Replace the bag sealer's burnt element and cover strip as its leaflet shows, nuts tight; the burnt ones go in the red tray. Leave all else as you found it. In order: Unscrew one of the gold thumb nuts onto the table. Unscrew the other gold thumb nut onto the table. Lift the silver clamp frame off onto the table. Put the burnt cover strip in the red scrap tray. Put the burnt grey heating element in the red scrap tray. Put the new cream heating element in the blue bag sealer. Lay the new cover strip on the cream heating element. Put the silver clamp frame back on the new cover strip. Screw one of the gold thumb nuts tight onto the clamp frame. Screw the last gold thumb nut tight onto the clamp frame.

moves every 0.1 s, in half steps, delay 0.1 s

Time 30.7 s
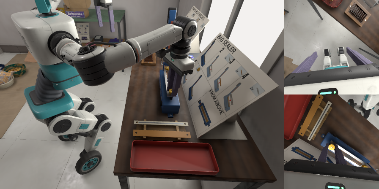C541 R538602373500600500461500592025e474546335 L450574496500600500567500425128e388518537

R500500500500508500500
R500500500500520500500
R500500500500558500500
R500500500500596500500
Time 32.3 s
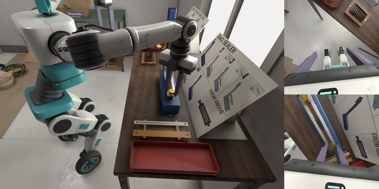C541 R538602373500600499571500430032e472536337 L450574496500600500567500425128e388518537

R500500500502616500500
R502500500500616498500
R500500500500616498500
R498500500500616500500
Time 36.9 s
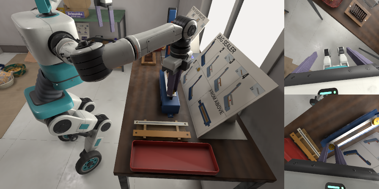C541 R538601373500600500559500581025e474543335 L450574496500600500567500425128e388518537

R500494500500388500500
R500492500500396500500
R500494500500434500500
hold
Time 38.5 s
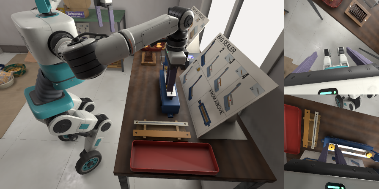C541 R533595372500600500504500600025e471541334 L450574496500600500566500425128e388518537

R450530494500562502500
R450532494502564502500
R452534494502564500500e456486488
R452534494500566500500e458488489
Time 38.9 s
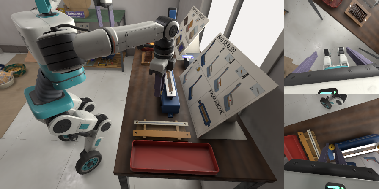C541 R522602371500600500549500587025e460535330 L450574496500600500567500425128e388518537

R454534494500566500500
R458534493500564500500
R462534493500564502500
R478534495500560502500
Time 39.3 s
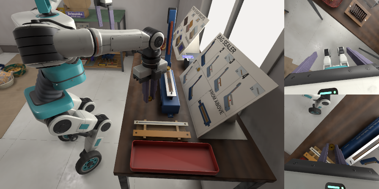C541 R512610369500600500585500553025e451531329 L450574496500600500567500425128e388518537

R494534496500550500500
R502538498500534500500
R506542500500518500500
R504536500
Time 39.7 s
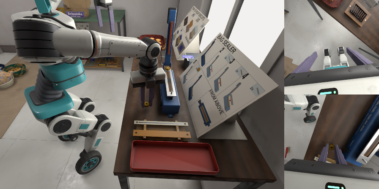C541 R511618369499600500597501523025e450529330 L450574496500600500566500425128e388518537

R502524500
hold
R500502500
hold
hold
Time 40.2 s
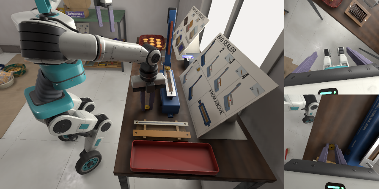C541 R511622369500600500598500522025e452530330 L450574496500600500566500425128e388518537

hold
R500502500500500500510
R500502500500500500508
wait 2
R500494500
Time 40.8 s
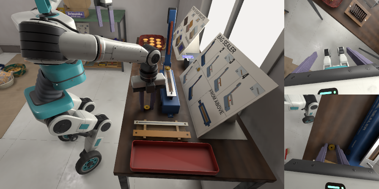C541 R511623369500600500598500522035e452530330 L450574496500600500567500425128e388518537

R500482500
R502472504502504500500
R504470512502510500500
R509468528506522500500
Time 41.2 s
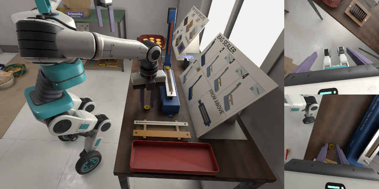C541 R511618369500600501598500519033e451529330 L450574496500600500567500425128e388518537

R516464545510536502500
R522462563512548502500
R525462577514558500500
R529462583516564495500
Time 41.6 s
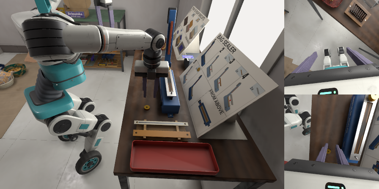C541 R516609383501600509599500483033e456528332 L450574496500600500567500425128e388518537

R531464583516566493500
R533466581516566493500
R537466577516564491500
R543466575516564487500
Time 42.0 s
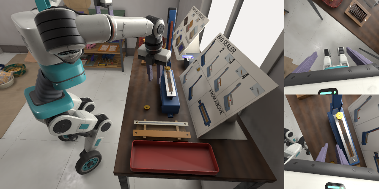C541 R522603399511598516582500443033e460526335 L450574496500600500566500425128e388518536

R548466570513566486500
R552468564510564486500
R552470558508558488500
R548478550508550488500
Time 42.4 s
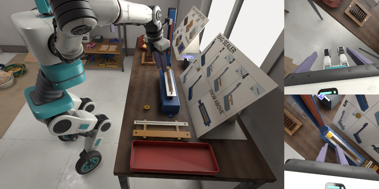C541 R532596414528595514547499411033e466517345 L450574496500600500567500425128e388518536

R539490539506540488500e522470555
R529500527504528492500e523490533
R519510515502516494500e519504515
R508510506502508496500e510506506
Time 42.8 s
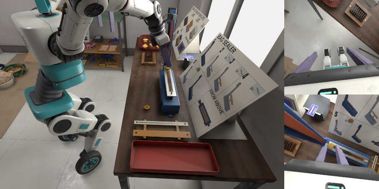C541 R540594422537593508521500402033e472510358 L450574496500600500566500425128e388518537

R502506502e504504500
hold
hold
hold
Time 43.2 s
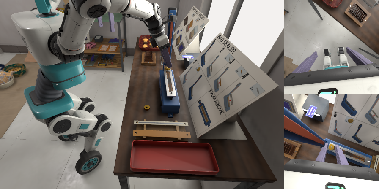C541 R541595422538592508519500402033e473511358 L450574496500600500566500425128e388518537

hold
R500506500500496500500
R500512500500492500500
R500520500
R500524500
R500522500
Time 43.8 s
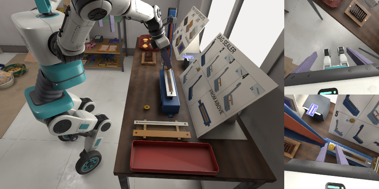C541 R541598422538592509523500403033e474512357 L450574496500600500566500425128e388518537

R500514498
hold
R500502500
hold
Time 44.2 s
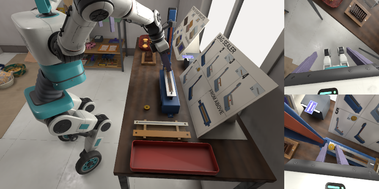C541 R541601422538592509522500403033e475513358 L450574496500600500567500425128e388518537

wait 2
R500500502500500500483
hold
R502500502
hold
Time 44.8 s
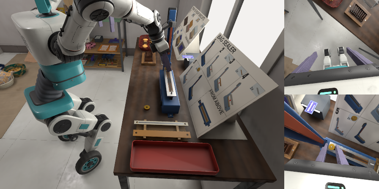C541 R541601422538592509522500403033e475513358 L450574496500600500566500425128e388518537

R502500500500498500500
R500500502500496500500
R500500502500492500500
R500500502500482500500
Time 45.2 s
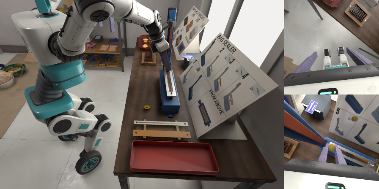C541 R541601422538592509525500403024e475513358 L450574496500600500566500425128e388518537

R500500502500450500500
R500500502500420500500
R500500504502404500500
R500500504502402500500
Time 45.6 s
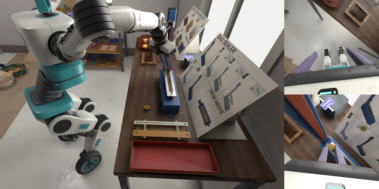C541 R541601422530592524564500423024e476523348 L450574496500600500567500425128e387518537

R498500504502402500500
R498500502500402498500
R498500502502402498490
R498500500500404500500
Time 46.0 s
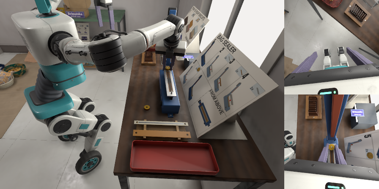C541 R540601423505592538599500487024e483541343 L450574496500600500567500425128e387518537

R498500500500404500500
R498500500500398498500
R500500498500392498500
R500500498500388498500
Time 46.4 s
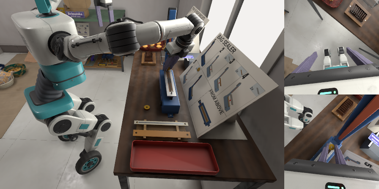C541 R540601422476592532581501559024e492537357 L450574496500600500567500425128e387518537

R500500498500390498500
R500500500500426498500
R502500500500470498500
hold
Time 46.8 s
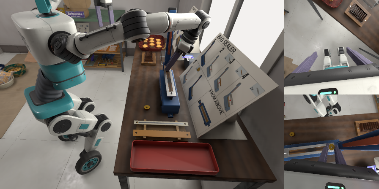C541 R539601422462592511528501596024e500535377 L450574496500600500566500425128e388518536

hold
R502500500500502498510
R502500502500504498509
R502500502500510498500
R502500502500522498500
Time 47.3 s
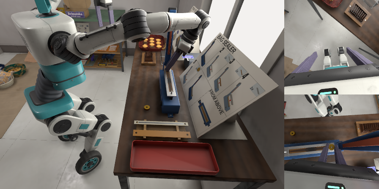C541 R539601422462592511529500596033e500535378 L450574496500600500566500425128e388518537

R502502502500558498500
R506502502500596498500
R506500504502612498500
R502500502500612500500
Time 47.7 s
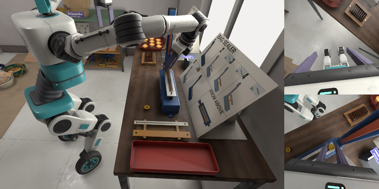C541 R540601422473592527572501569033e496534367 L450574496500600500567500425128e388518537

R502500502500606500500e453538408
R502500502500602500500
R502502502502600500500e460528443
R502500502500602500500e459480467
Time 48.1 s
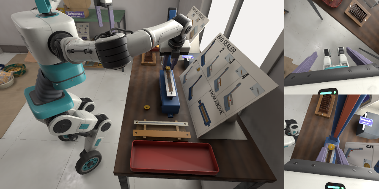C541 R540601423501592539600500497033e486541346 L450574496500600500566500425128e388518537

R502498500500604500500
R502496496500602500500e465410517
R502498496502600502500
R502500498502600500500
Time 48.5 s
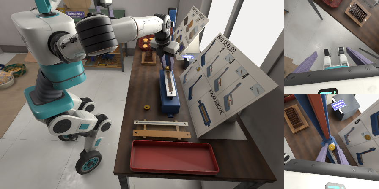C541 R541601422528592526570499428033e477531344 L450574496500600500566500425128e388518537

R500500500502596500500
R500500500502566500500
R502500502
hold
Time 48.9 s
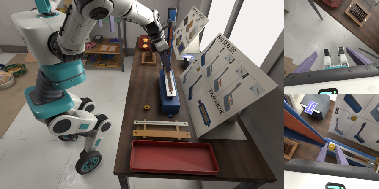C541 R541601422539592507520499402033e475512359 L449574496500600500567500425128e388518536

hold
R500500500500500500483
R502500500500498500500
R502500502500492500500
R500500502502480502500
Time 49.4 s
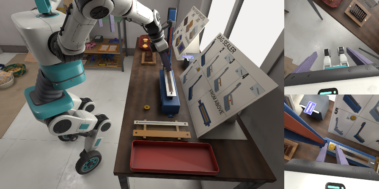C541 R541601422539592507520499402027e475512359 L450574496500600500566500425128e388518537

R500500502502450502500
R500500502500418500500
R500500504500402500500
R500500504500400500500
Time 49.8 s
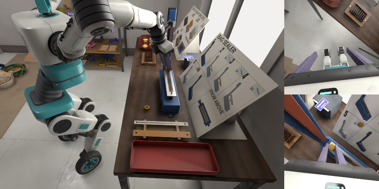C541 R541601422530592524562500421025e477528345 L450574496500600500567500425128e387518537

R498500502502402500500
R498500502502402500500
R498500502502402500500
R498500500500402500500
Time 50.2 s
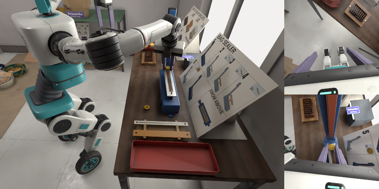C541 R540601423509592537597500476025e482541343 L450574496500600500567500425128e387518537

R498500500500400498500
R500500498500396498500
R500500498500390498500
R500500498500386498500
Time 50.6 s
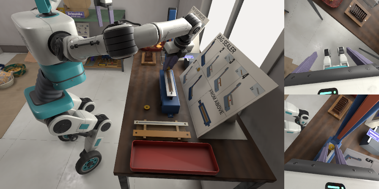C541 R540601423480592534587501550025e492537357 L450574496500600500567500425128e387518537

R500500498500390498500
R502500500500426498500
R502500500500470498500
hold
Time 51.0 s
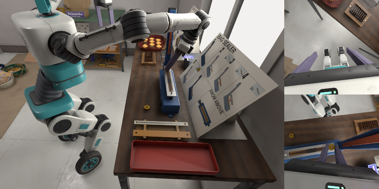C541 R539601422461592512530501595025e500535377 L450574496500600500566500425128e388518537

hold
R502500500500502498510
R502500502500504498507
R502500502500510498500
R502500502500522498500
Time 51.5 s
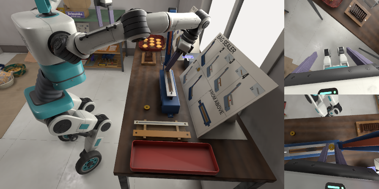C541 R539601422462592511528501596025e500535378 L450574496500600500566500425128e388518537

R502500502500558498500
R504500502500594498500
R506500502500610498500
R502502500500612500500
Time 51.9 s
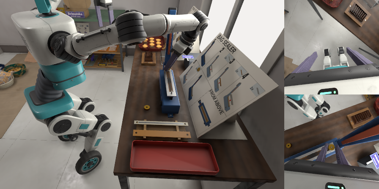C541 R540601422470592525564500577032e496534366 L450574496500600500567500425128e388518537

R500500502502606500500
R502500502502602500500e457540425
R502500502500600500500
R502500502500602500500
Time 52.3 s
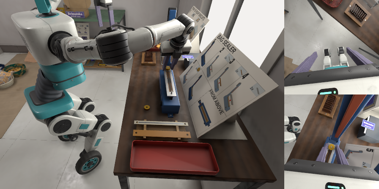C541 R540601422498592539600500506032e485541346 L450574496500600500566500425128e388518537

R502498500500602502500
R502498498500600502500
R502498498500598500500
R502500498500598500500
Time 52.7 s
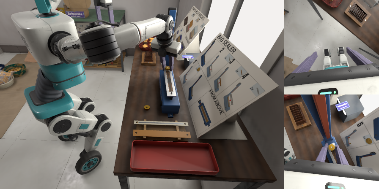C541 R541601423525592529577500436032e478533343 L450574496500600500567500425128e388518537

R500500498502596500500
R500500500502568500500
R502500502502530500500
hold
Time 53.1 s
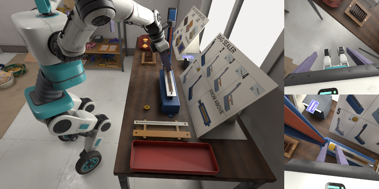C541 R540601422538592508522499402032e476514357 L449574496500600500567500425128e388518536

hold
R502500500500498500484
hold
R502500500502492500500
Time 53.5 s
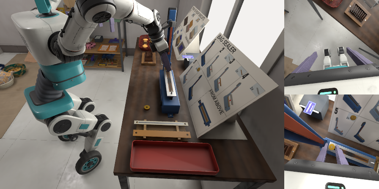C541 R541601422538592507519499402032e476514358 L450574496500600500566500425128e388518537

R502500502502480500500
R500498502500450500500
R498500502500422500500
R498500502500406500500
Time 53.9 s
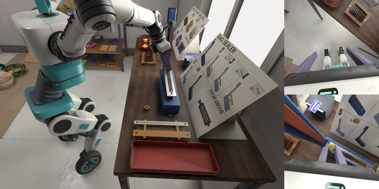C541 R541601422536592515538500407025e476519352 L450574496500600500567500425128e388518537

R498500502500402500500
R498500502500400500500
R498500502500400500500
R498500500500402500500
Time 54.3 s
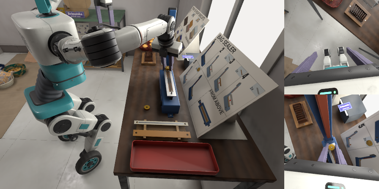C541 R540601423517592535590500456025e480539342 L450574496500600500567500425128e387518537

R498500500500402498500
R498500498500402498500
R500500498498396498500
R500500498498390496500
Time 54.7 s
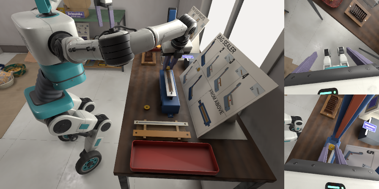C541 R540601423487592538596501529025e489540351 L450574496500600500567500425128e387518537

R500500498500388496500
R502500498500388496500
R502500498500420496500
R502500500500466498500
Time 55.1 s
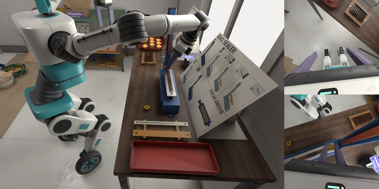C541 R539601422463592516542500591025e499535374 L450574496500600500566500425128e388518536

hold
hold
R504500500500502498510
R504500500500504498508
R504500502500510498500
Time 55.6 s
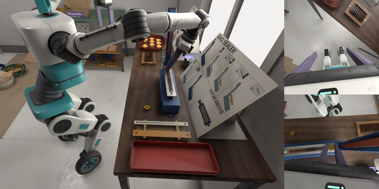C541 R539601422461592510527501596025e500535378 L450574496500600500566500425128e388518537

R504500502500522498500
R502500502500558498500
R504500502500596498500
R506500502500612498500
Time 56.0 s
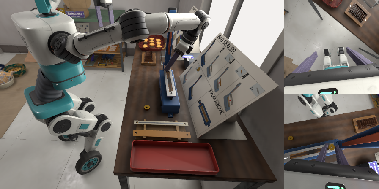C541 R539601422465592518547501588033e498534372 L450574496500600500567500425128e388518537

R502502502500610500500e452530396
R500500502502606500500
R502500502502602500500
R502500502500600500500
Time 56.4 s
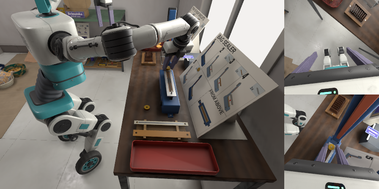C541 R540601422491592537597500525033e488540350 L450574496500600500567500425128e388518537

R502500502500598502500e465496467
R502498500500600502500
R502498496500600500500
R502498498500600500500
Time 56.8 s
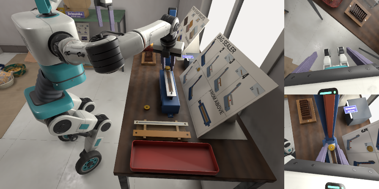C541 R541601423519592534588500452033e480540342 L450574496500600500567500425128e388518537

R502500498502600500500
R500500498502598500500
R500500500502570500500
hold
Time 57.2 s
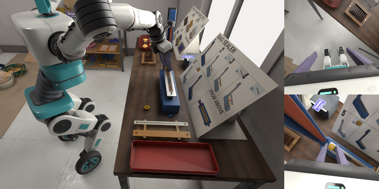C541 R541601422537592512532500405033e477519352 L449574496500600500567500425128e388518536

R502500502502506500500
hold
hold
R500500500500498502483
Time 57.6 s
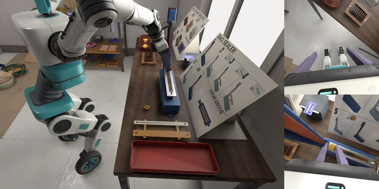C541 R541601422539592507519500402033e477516356 L450574496500600500566500425128e388518536

hold
R500500502500492500500
R500500502500480500500
R500500502500448500500
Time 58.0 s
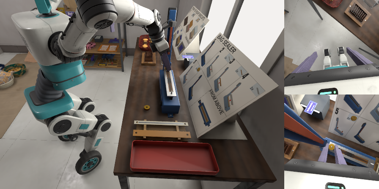C541 R541601422538592509524500403024e477517355 L450574496500600500566500425128e388518536

R500500502500418500500
R500500504502404500490
R500500504502404500500
R500500504500404500500
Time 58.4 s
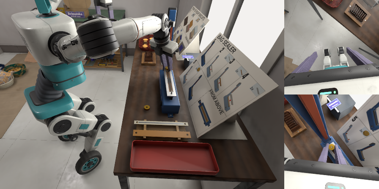C541 R540601422526592529575500434024e478532344 L450574496500600500566500425128e387518537

R498500504500402500500
R498500502502402500500
R498500500502402500500
R498500500500402500500
